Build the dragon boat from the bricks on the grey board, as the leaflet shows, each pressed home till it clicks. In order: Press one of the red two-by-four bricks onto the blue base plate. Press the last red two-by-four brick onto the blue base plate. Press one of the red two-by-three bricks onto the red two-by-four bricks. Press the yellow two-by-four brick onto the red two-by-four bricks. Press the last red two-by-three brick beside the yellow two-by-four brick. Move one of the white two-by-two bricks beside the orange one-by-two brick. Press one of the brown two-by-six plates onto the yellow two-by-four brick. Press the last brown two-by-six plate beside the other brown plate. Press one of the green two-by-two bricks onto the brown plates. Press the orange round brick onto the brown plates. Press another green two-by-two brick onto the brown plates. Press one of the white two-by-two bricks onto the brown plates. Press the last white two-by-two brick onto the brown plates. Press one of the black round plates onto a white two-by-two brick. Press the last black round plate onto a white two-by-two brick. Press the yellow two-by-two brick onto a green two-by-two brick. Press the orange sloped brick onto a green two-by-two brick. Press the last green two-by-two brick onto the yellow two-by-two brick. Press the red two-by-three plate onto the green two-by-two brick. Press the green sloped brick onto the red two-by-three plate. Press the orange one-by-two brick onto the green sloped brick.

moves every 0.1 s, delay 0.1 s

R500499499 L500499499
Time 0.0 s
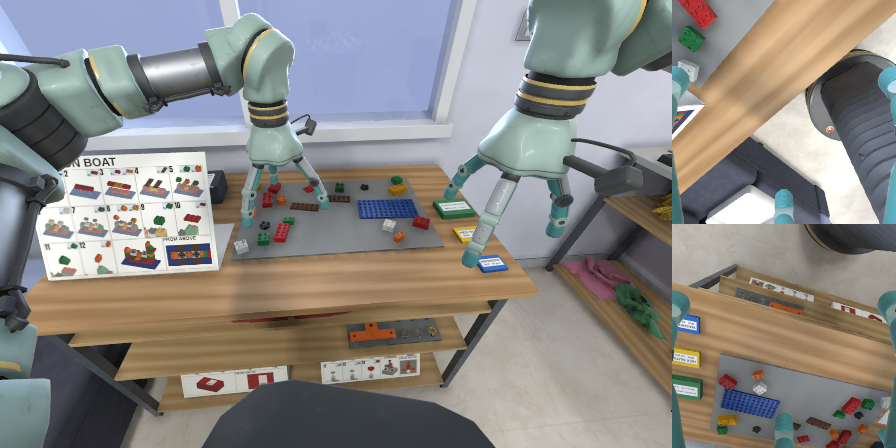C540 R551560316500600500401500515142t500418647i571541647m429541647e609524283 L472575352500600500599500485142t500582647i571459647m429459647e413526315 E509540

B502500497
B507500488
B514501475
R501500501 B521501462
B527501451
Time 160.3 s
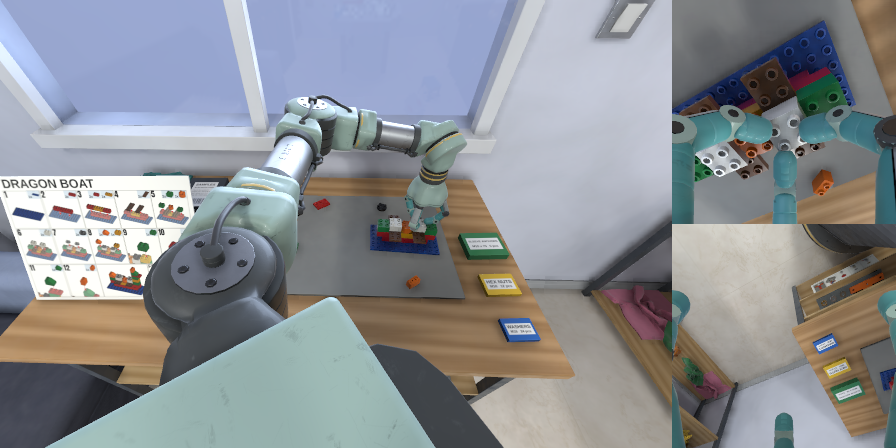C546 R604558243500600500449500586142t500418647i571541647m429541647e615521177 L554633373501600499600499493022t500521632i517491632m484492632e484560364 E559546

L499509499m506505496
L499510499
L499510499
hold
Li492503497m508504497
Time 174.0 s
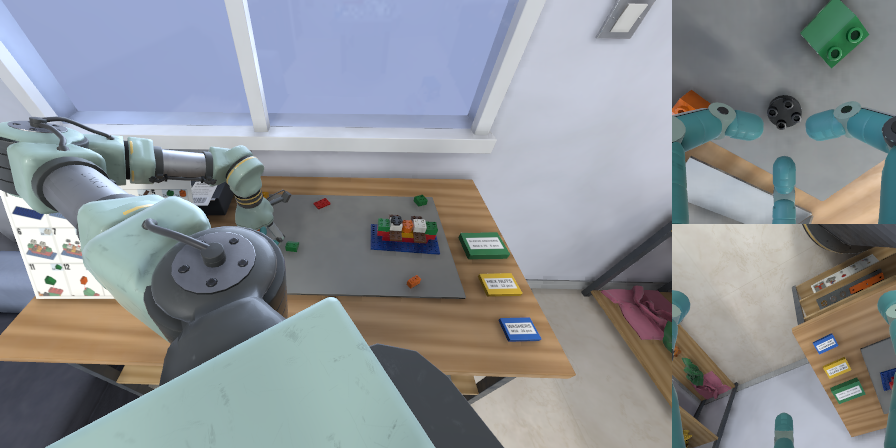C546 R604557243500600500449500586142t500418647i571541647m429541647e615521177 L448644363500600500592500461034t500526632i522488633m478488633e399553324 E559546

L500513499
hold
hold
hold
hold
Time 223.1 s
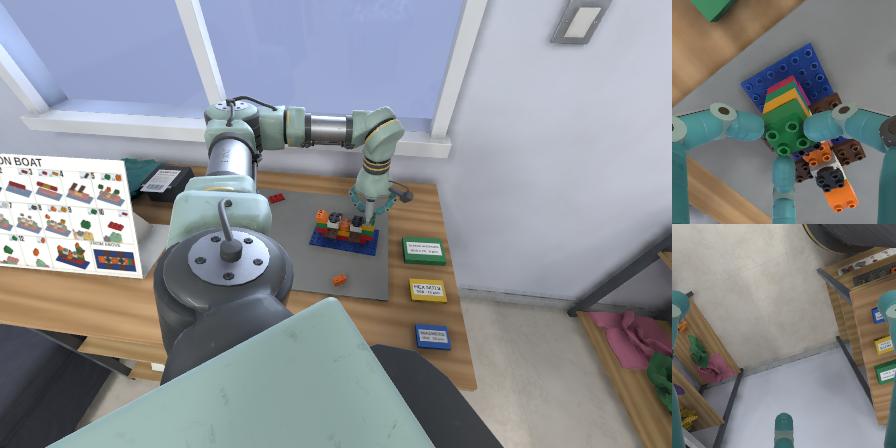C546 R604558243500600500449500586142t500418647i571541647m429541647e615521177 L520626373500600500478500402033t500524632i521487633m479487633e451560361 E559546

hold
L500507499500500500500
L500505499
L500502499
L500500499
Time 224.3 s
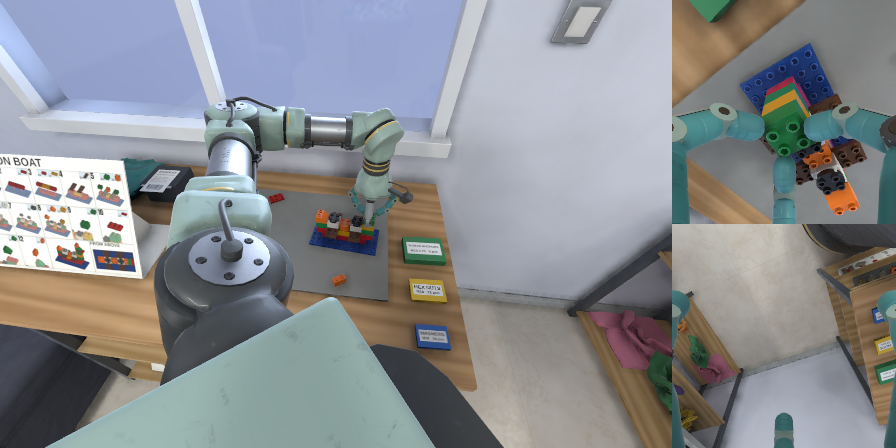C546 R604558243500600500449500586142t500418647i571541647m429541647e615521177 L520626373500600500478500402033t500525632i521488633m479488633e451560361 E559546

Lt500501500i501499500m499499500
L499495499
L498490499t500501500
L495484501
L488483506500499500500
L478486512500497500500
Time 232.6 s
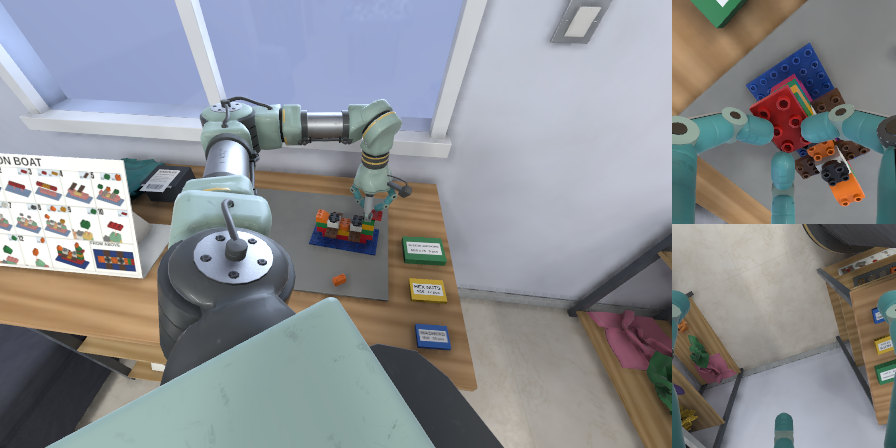C546 R604557243500600500449500586142t500418647i571541647m429541647e615521177 L520623374503600499473499404022t500522632i515491633m484490631e449560361 E559546

L499500500
L498501499
L498501498
L499501498
hold
L500502498500500500500
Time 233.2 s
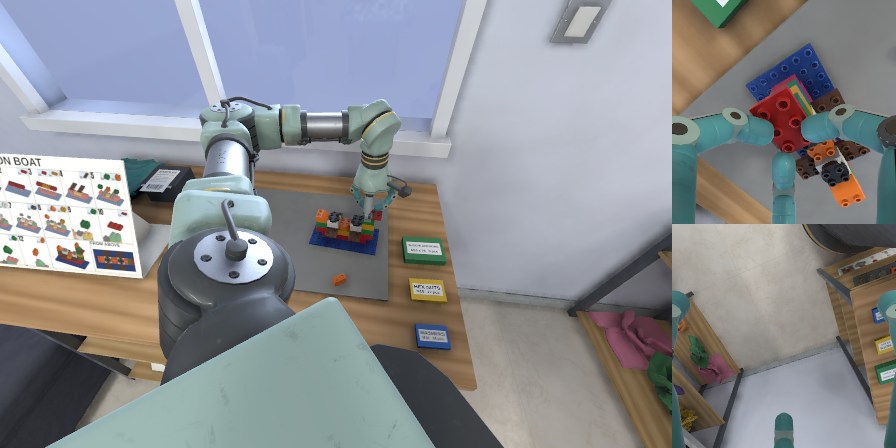C546 R604557243500600500449500586142t500418647i571541647m429541647e615521177 L520623374503600499473500404022t500522632i515491632m484491631e449560361 E559546

L500504499i495504497
L499508499
L499511499
L499512499
L499510499
Lt500494498i494504497m505503498
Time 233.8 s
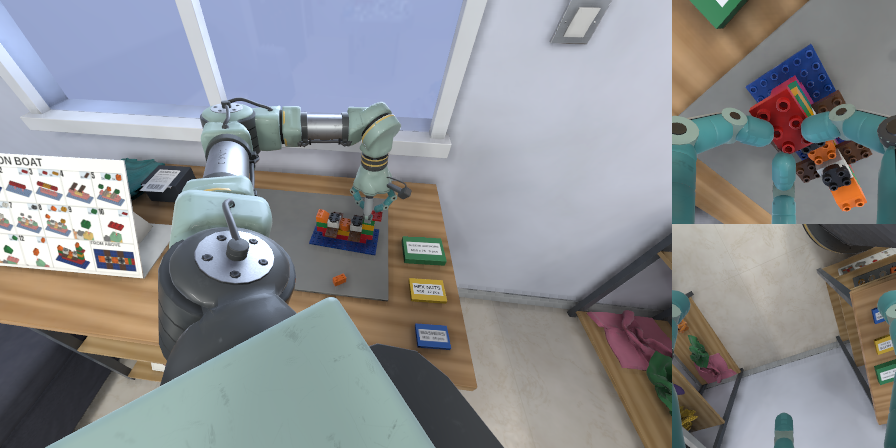C546 R604557243500600500449500586142t500418647i571541647m429541647e615521178 L521624374504600499474500404023t500523632i515491631m484490630e449561361 E559546

L499507499
L499504499
L499502499
L499500499
hold
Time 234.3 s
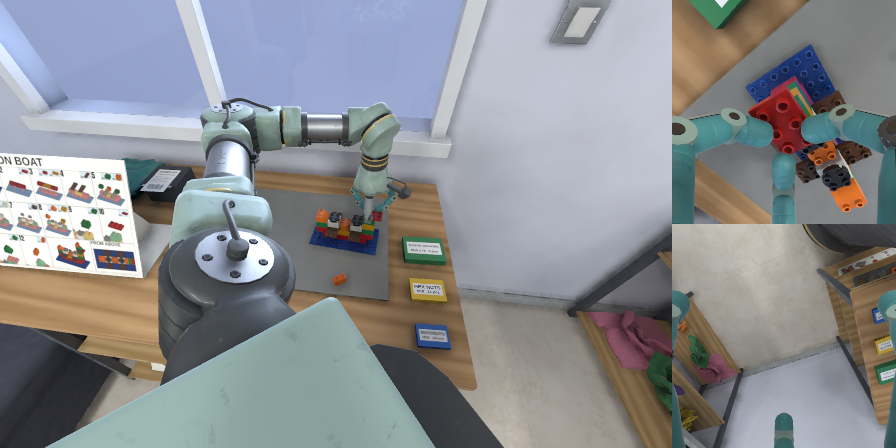C546 R604557243500600500449500586142t500418647i571541647m429541647e615521178 L521624374504600498473499404023t500522632i515491631m484490631e449561361 E559546

L499500499
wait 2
L499500499t500497499i497502499m503502499
L499499499t500500499i499500500m501500500
Lt500502500i501499500m499499500
L499497499t500503500i503498500m497498500
L499490499t500504500i504498500m496498500
L498481498t500504500m496498500
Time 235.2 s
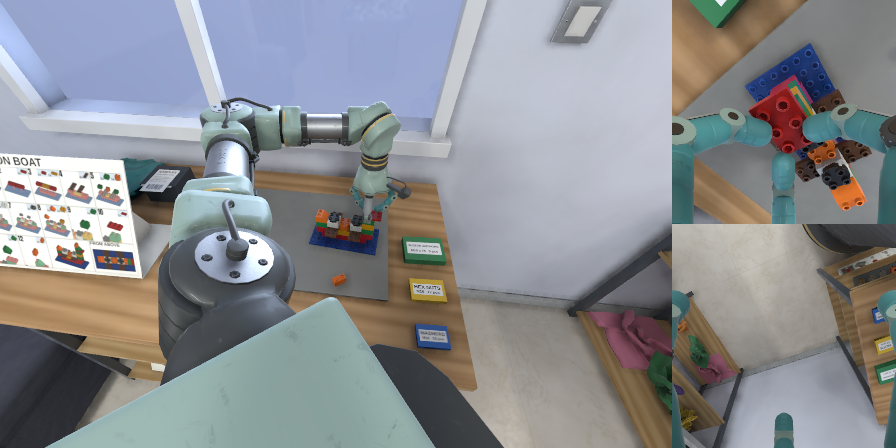C546 R604557243500600500449500586142t500418647i571541647m429541647e615521177 L520624373503600498473499404026t500524632i516490632m483489631e449561360 E559546

L492477498500498500500t500501500i505498500
L484477499500496500500i504498501m498499501
L469483499500489500500m498499501
L456488500500482501500i502499501
L444495500500475501500
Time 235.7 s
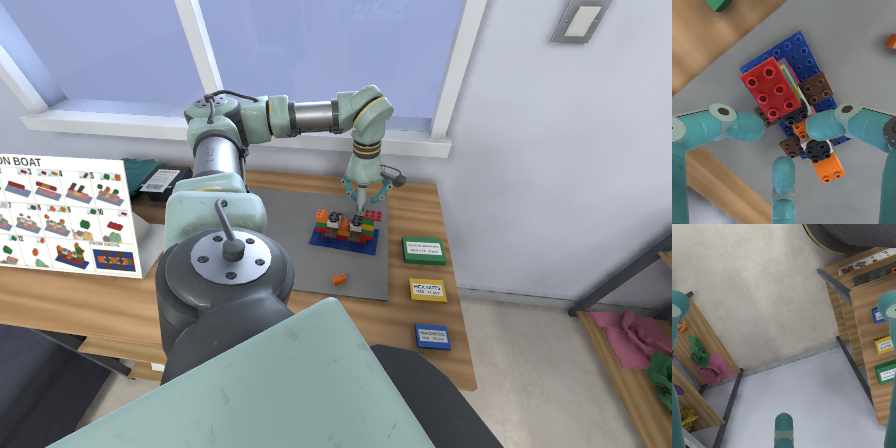C546 R604557243500600500449500586142t500418647i571541647m429541647e615521177 L511616374503600499484499401034t500526632i521487632m479487632e440556358 E559546

L437500500499471501500
L433504500499469501500
L433507500499469501500
L433509500500469501500
L433510501500469501500
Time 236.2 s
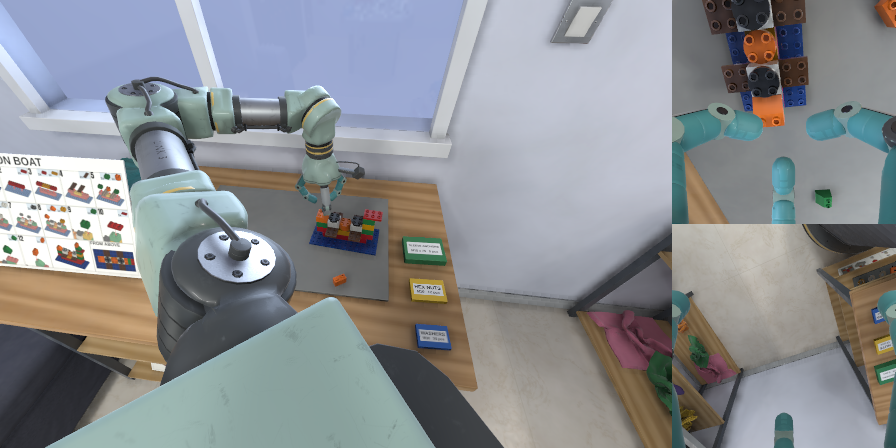C546 R604557243500600500449500586142t500418647i571541647m429541647e615521177 L487617374502600499523498403035t500526632i522487633m478487632e423549349 E559546

L433511501500469501500e463485467
L434512501500469501500
L434514500500469501500
L434515500500469501500
L434515500500469501500e476499471
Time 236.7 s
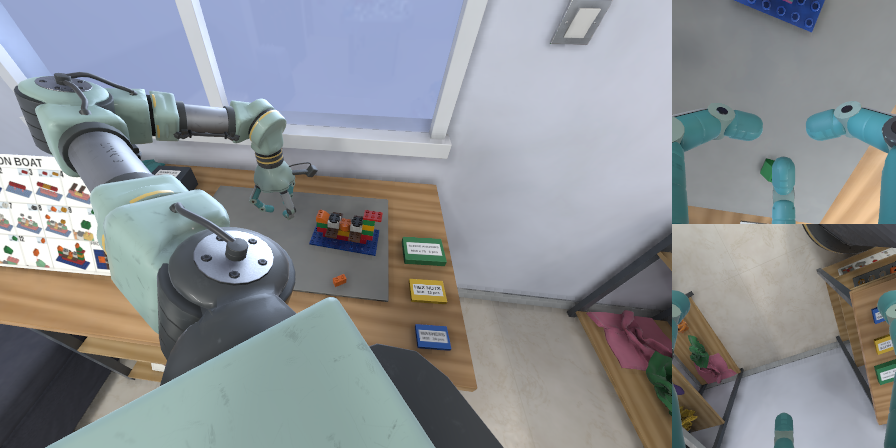C546 R604558243500600500449500586142t500418647i571541647m429541647e616522177 L456624375501600500568499427035t500526632i522487633m478487632e405541332 E559546

L435516500500469501500
L436516500500469501500
L438517500501470501500
L444515501501474501500
L453514500501478500500e490510486
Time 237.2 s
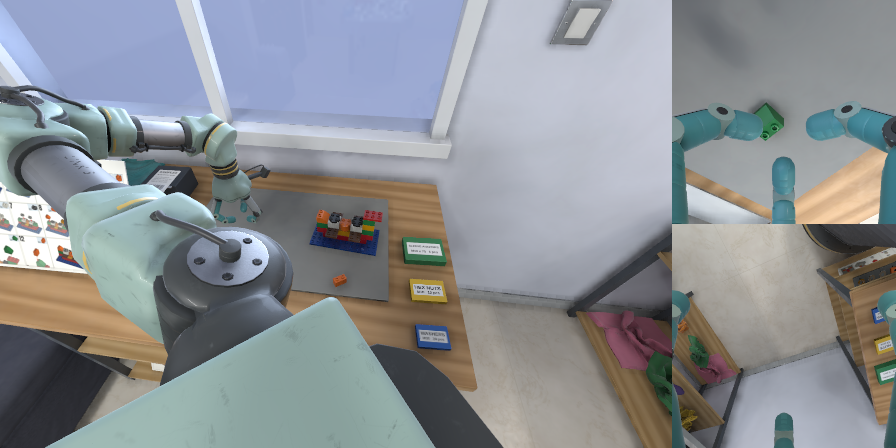C546 R604558243500600500449500586142t500418647i571541647m429541647e616522177 L429632376500600500593500463035t500526632i522487633m478487632e397542321 E559546

L466513500500485500500
L477512499
L488508499500497501500
hold
hold
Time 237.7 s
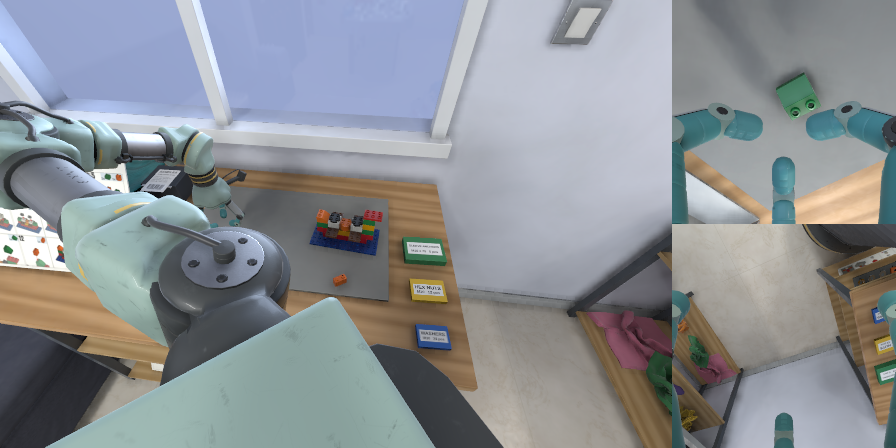C546 R605558243500600500449500586142t500418647i571541647m429541647e616522177 L419637376500600500597500476035t500526632i522487633m478487632e395545318 E559546

hold
Lt500509504i494504502m506504502
hold
Li494504502m506504502
Lt500503502i493504502m506504502
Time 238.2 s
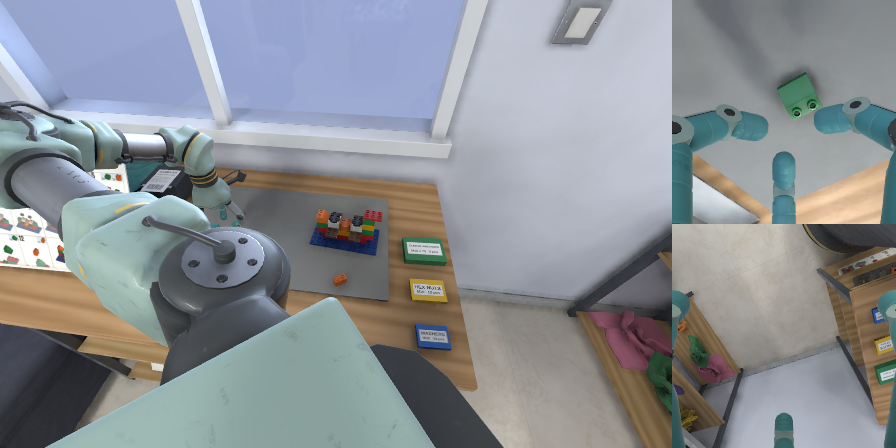C546 R604558243500600500449500586142t500418647i571541647m429541647e616522177 L419637376500600500597500476033t500534636i518490635m483490634e395545318 E559546

Li493504501m507504501
Li493504501m507504501
Li493504501m507504501
Lt500500501i493504501m507504501
Li494503501m506503501
